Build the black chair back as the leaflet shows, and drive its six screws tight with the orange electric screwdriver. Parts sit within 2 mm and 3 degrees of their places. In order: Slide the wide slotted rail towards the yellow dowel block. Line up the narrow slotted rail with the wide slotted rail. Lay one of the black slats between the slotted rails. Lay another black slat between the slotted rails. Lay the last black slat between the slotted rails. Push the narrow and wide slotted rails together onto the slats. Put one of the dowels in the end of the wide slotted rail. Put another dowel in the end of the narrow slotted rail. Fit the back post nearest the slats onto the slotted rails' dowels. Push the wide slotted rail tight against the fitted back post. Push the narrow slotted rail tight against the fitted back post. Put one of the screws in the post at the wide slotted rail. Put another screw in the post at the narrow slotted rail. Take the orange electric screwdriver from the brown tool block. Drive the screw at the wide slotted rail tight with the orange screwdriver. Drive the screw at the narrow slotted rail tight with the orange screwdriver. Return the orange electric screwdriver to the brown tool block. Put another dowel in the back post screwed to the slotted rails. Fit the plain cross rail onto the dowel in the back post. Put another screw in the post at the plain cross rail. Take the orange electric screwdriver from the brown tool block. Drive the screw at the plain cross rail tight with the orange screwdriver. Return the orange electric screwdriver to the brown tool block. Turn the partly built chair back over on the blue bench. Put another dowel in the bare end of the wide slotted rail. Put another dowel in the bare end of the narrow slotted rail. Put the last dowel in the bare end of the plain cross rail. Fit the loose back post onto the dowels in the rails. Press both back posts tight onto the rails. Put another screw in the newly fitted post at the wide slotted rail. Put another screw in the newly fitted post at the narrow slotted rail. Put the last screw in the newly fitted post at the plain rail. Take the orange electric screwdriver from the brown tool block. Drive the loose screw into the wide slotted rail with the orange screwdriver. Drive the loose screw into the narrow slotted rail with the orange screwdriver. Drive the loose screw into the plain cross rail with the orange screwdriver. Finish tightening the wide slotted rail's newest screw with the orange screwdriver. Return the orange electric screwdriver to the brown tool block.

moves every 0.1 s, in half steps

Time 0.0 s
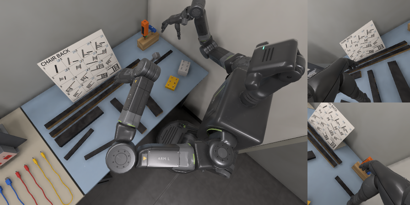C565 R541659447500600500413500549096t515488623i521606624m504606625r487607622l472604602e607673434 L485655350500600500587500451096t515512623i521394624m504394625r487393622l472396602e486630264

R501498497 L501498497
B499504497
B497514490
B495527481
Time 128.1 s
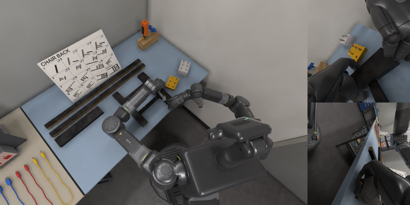C565 R549731359468588534428501430000t517536606i519554608m506544566r490542559l479540554e653703347 L527728384488599512429500429069t515496625i524411626m506412625r490459566l479461559e466682302

R500496500495498493500 Lt500497500i500504500m500505500
R500498500496498495500 Lt500497500i500504500m500505500
Lt500496500i500504500m500505500
Li500505500m500505500
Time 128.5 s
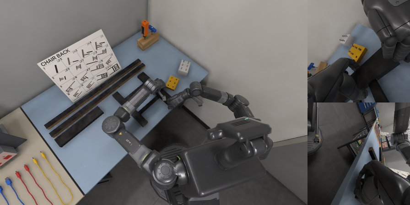C565 R549731359470590532429501429000t517536606i519554608m506544567r490542559l479540554e652702348 L527728384488599512429500429062t515492625i524415626m506417625r490459566l479461559e466682302

Lt500496500i500505500m500501500
Lt500496500i500505500
R501498497 Li500505500m500499500
Lt500495500i499503500m500504499r500500499
R501498497500502500500 Lt501483498i499509499m500510498r500500497l500500498
R499496498500504500500 Lt502471495i498514498m500515496
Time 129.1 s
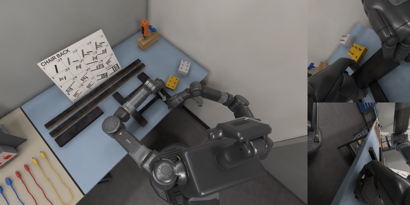C565 R549731359470590532429501430000t517536606i519554608m506544567r490542559l479540554e652702348 L527728384488599512429500429056t515490625i524419626m506419625r490459565l479461559e466682302

R499496498500504500500 Lt502469494i499516498m500515497r500500497l501500497
R499494498500504500500 Lt502467493i499518497m499518496r500500497
R499496498499504498500 Ll501499498
Lr500500497l501499498
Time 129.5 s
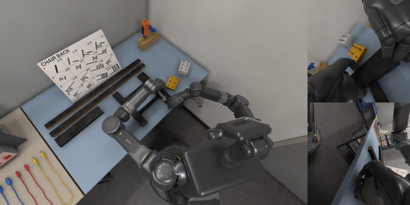C565 R548730359472590532427501432000t517536606i519554608m506544567r490542559l479540554e651702348 L527728384488599512429500429054t515488625i524419625m506419625r490460562l479460556e466682302

R501498497 Ll500500498
Rt500502500i501497498m500500501r500500501l500500501 L499498498r500499497l500500498
hold
Lr500499497l500499498
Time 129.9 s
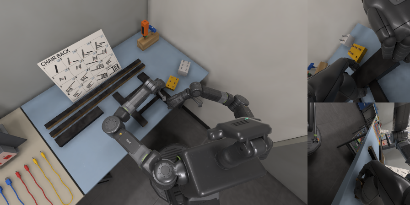C565 R548730359472590532426502432000t517536606i519554608m506544567r490541560l479540554e651702349 L527728384488599512429500429054t515488625i524420625m506419625r490459559l479460553e466682302

hold
hold
R499498498497500497500 Lr500499499l500499499
R499498498491500493500
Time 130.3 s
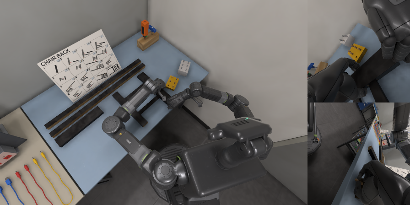C565 R549730359472591532426502432000t517535607i519554608m506544568r490542560l479540555e651701349 L527728384488599512429500429054t515488625i524420625m506419625r490459557l478459552e466682302

R497498499486498486500
R498498501482498481500
R498498501478496477500
R497498499474496474500
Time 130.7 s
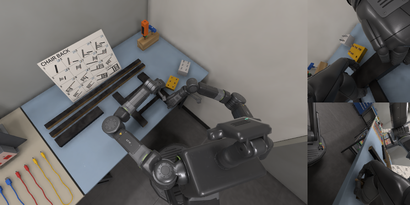C565 R549731359484597519428502431000t517535607i519554608m506544568r490542560l479540555e644699351 L527728384488599512429500429054t515488625i524420625m506420625r490458557l478458551e466682302

R497498499474496474500
R499498498478498477500
R499498498485498484500
R499498498492498490500
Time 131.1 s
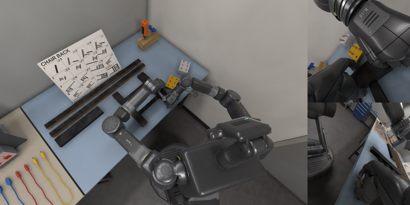C565 R549731358500600503430502429000t517535607i519554608m506544568r490542560l479540555e635696354 L527728384488599512429500429054t515488625i524420625m506419625r490458557l478458551e466682302

R502498499495498493500
R500498500496500495500
R499498498497500497500
hold
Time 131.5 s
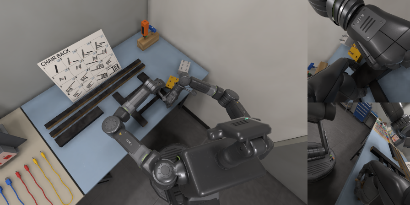C565 R549731358504600499430502429000t517535607i519554608m506544568r490542560l479540555e633695354 L527728384488599512429500429054t515488625i524420625m506419625r490458557l478458551e466682302

R502498499
hold
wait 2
R502498499503502501500
R502496499503504503500
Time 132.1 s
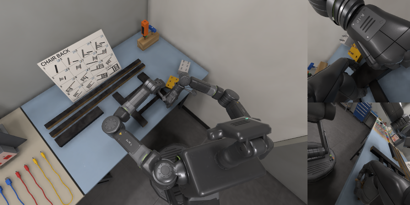C565 R549731358503600500429502429000t517535607i519554608m506544568r490542560l479540555e633695354 L527728384488599512429500429054t515488625i524420625m506419625r490458557l478458551e466682302

R500496500504504505500
hold
R497498499
R498500501500502500500
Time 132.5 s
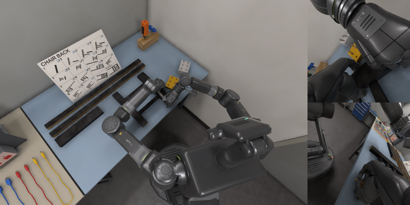C565 R548731358502600501428502430000t517535607i519554608m506544568r490542560l479540555e634695354 L527728384488599512429500429054t515488625i524420625m506420625r490458557l478458551e466682302

R498498501
R498498501
hold
R501500497t501503498i500498499
hold
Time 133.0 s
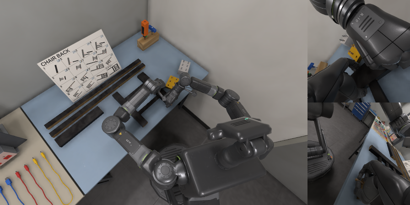C565 R548731359502600501428502431000t518536606i519554607m506544568r490542560l479540555e634695354 L527728384488599512429500429054t515488625i524420625m506420625r490458557l478458551e466682302

hold
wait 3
R500498500m500500499r500500499l500500499
Rt500504499i500497499m500500498r500500498
R498498501l500501498
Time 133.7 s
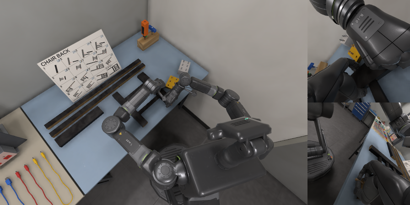C565 R548731359502600501428502431000t518536606i519554608m506544566r490541559l478540554e634695354 L527728384488599512429500429054t515488625i524420625m506420625r490458557l478458551e466682302

R496498501t500502499i500498499l501500499
R497498503t500503499m500500501r500500501l501500500
R497498503r500500501
Ri501497498
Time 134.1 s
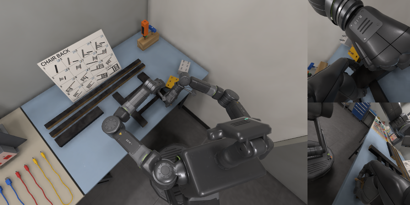C565 R547731359502600501428502431000t518536606i519554608m506544567r490541559l479540554e633695354 L527728384488599512429500429054t515488625i524420625m506420625r490458557l478458551e466682302

Rt500504499i501496498m500500499r500501499l500500499
Rm500501498r500501498l500501499
Rt500504498m500500497l500501498
Rm500501498r499501498
Rm500500498
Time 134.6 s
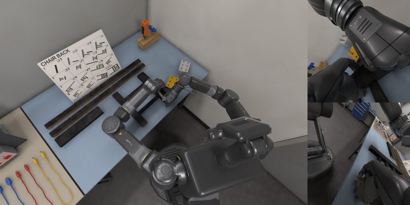C565 R547731359502600501428502431000t518536606i519554608m506544564r490542558l478541552e633695354 L527728384488599512429500429054t514488625i524420625m506420625r490458557l478458551e466682302

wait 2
Rt499502499i500498499 Lt502483498i499509499m500509498
Rt500501500i500499500m500500501 Lt501500500i500501500m500501500
Rt500499500i500501500 Lt500501500i500499500m500499500
Rt500498500i500502500 Lt500501500i500498500m500498500
Rt500497500i500503500 Lt500501500i500498500m500498500
Rt500496501i500503500 Lt500502500i500497500m500497500
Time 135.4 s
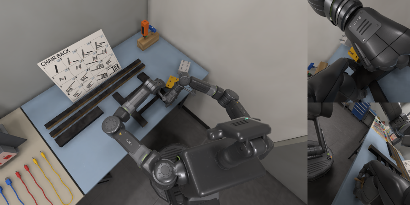C565 R547731359502600501428502431001t518534606i519556608m506545564r489543557l478541552e633695354 L527728384488599512429500429059t514491625i524418625m506417625r490458557l478458551e466682302

Rt500493502i499509500m500499504r500500502l500499502 Lt501508500i500491500m500492500r500501502l501502502
Rt499496500m500500506r500498506l501497503 Lt501508500i500487500m500491500r500503504l501503503
Rm500499507l501498505 Li500488500r500501506l500502505
Ri499502500m500500506r500499502l500500503 Lt500502500i500497500l500501504
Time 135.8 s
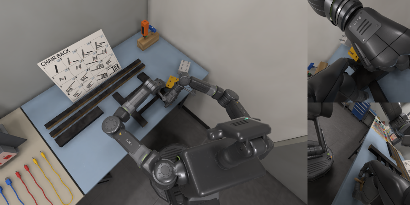C565 R547731359502600501428502431010t518529607i518564608m506544570r490541562l479539555e633695354 L527728384488599512429500429077t515499625i524405625m506409625r490460560l479461554e466682302

Rr500500502l500500503 Li500502500r500501503
Rm500500503r500500502 Lr500500502l501500502
Rl501499503 Li500502500r500500502
Rr500500502 Lr500500502l500500502
Lr500500502l500500502
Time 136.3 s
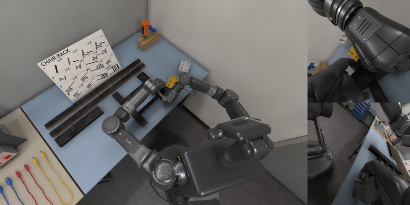C565 R547731359502600501428502431010t518529606i517565608m506543574r490541564l479539559e633695354 L527728384488599512429500429077t515499625i524407625m506408625r490460565l479461558e466682302

R503488497 L502490499
R508472493r500499501 L502474499
R513450489 L502458499
R516436485 L501450497
